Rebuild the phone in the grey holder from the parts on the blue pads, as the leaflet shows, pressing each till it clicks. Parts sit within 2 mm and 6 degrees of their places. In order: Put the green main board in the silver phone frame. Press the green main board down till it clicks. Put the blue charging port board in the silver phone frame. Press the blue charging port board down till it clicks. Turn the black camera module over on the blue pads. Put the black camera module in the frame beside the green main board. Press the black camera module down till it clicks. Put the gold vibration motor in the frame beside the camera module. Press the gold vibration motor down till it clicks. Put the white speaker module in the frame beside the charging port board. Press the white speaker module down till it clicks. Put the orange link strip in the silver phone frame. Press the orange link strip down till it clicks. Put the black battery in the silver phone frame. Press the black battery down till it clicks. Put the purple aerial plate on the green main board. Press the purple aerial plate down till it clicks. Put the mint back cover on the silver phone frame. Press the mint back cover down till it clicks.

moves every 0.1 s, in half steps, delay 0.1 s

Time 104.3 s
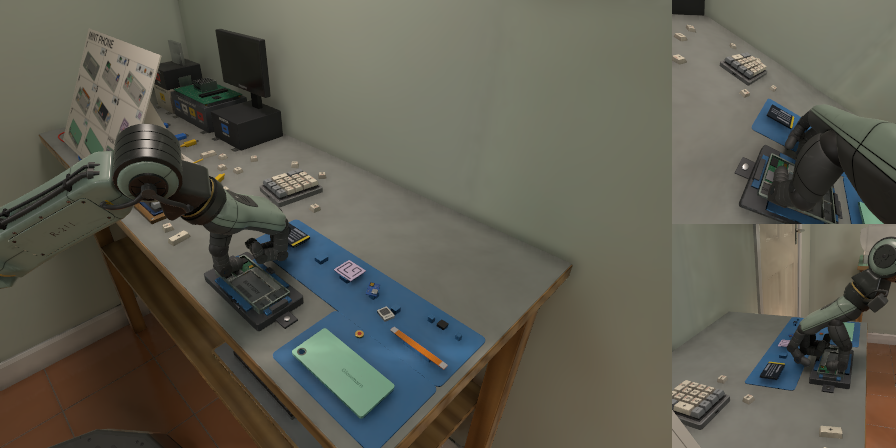C534 R463610388496600504580500560020t522528631i523582631m508553589r486548579e364583355

R511470491503490474500i501495500
R519480491503490470500t500506499i500495500
R524486488501490469500t500506500i500496500
R529488486499490468500t501502498i501494497m500500499r500500499
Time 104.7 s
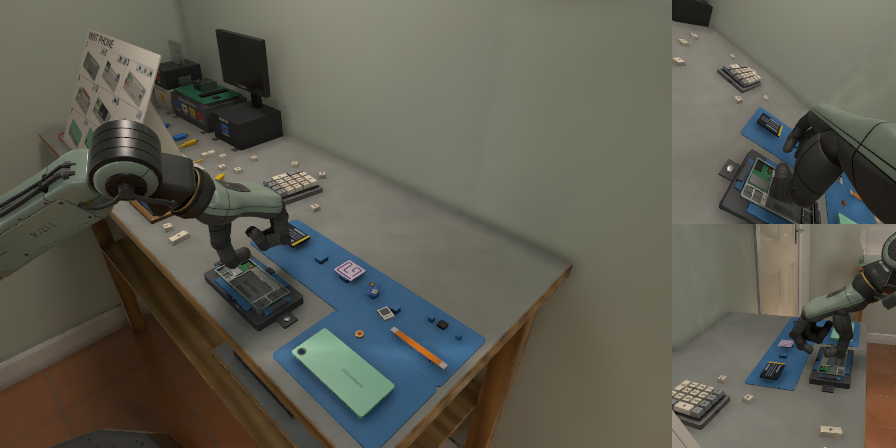C534 R467604386516599507574484566008t522536629i524575631m508553589r486548579e359583355

R538490484499486468500t500497500i500499500m500500501r500500501
R550490479496484472500t500499500m500500501
R569490472493480481500t500503501i500501502r500500501
R584492468492476491500
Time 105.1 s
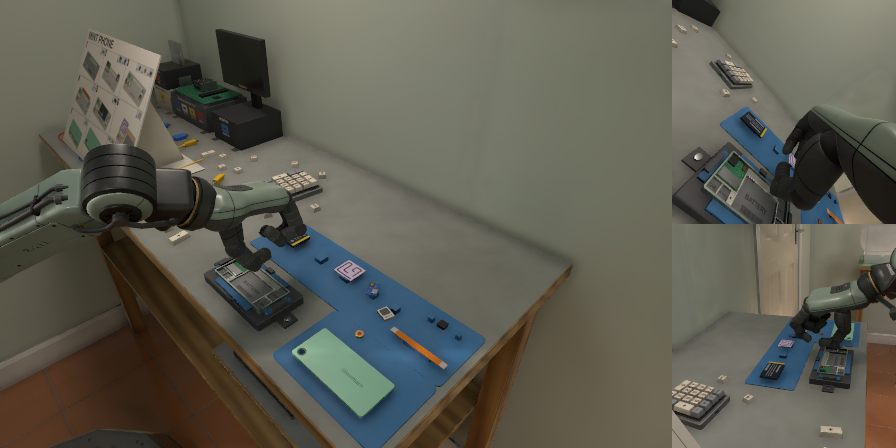C534 R478601382536593508561471574006t522537629i524573631m508552590r486548580e364583356

R593496467490474497500t501509496i502491496m500500498r500500498
R591500466488474499500t500501500i500500499m499500500r500501500
R580504469486476498500m499500500r500500501
R568508474487478494500i499505502m500500501r500500501
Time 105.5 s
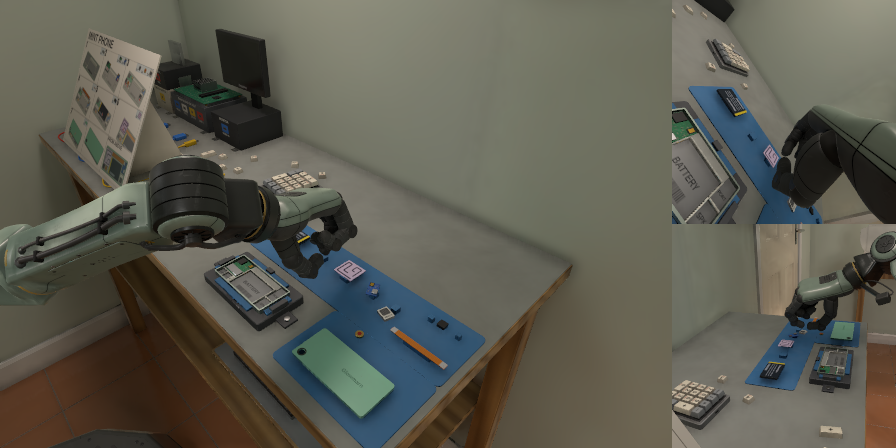C534 R498601375537593507544476586000t523543627i525569629m508552589r486549579e389581352

R547512482490484493500
R526514491492490493500
R512510495495494494500
R505506497
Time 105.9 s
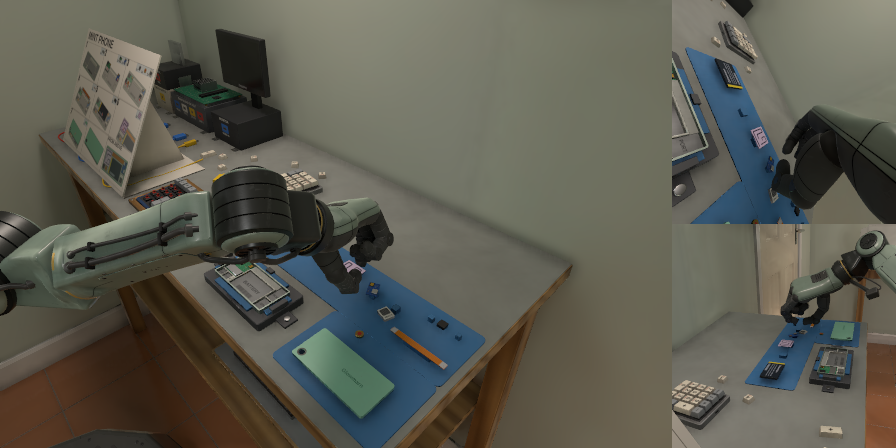C534 R507603371540591505533480592003t522541629i524572631m508552590r486548580e397579351

R502504499499498498500
hold
hold
hold
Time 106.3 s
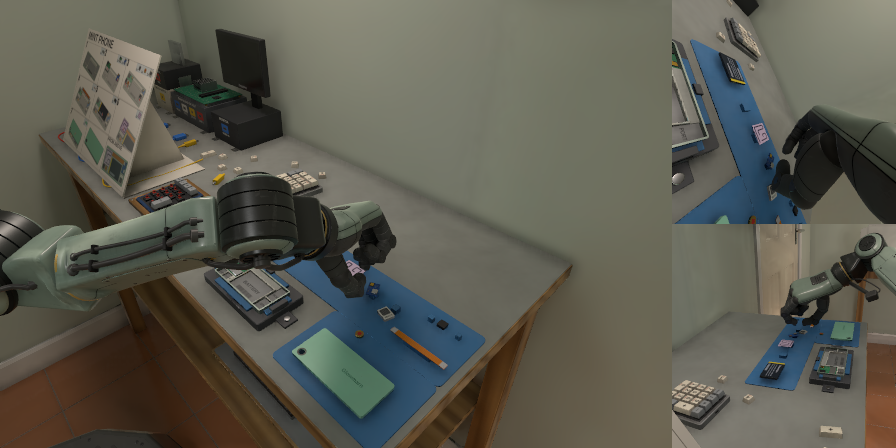C534 R508604371542591505531480593003t522541629i524572631m508552590r486548580e397579351

hold
R506506500500500515500
R515512500500500527500
R518514501499498531500
R516514503499498531500
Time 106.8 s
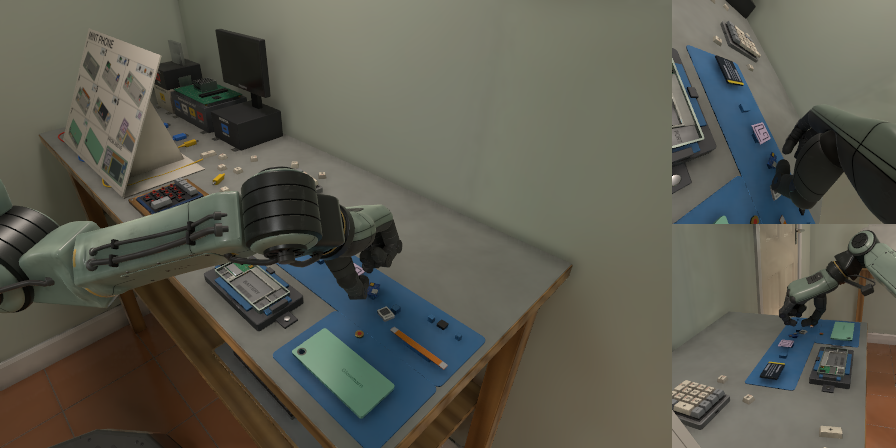C534 R509607371527596505533486593003t522541629i524572631m508552590r486548580e406576350

R512512501501498532500
R510514501501498532500
R511514499499498531500
R509514498500500529500
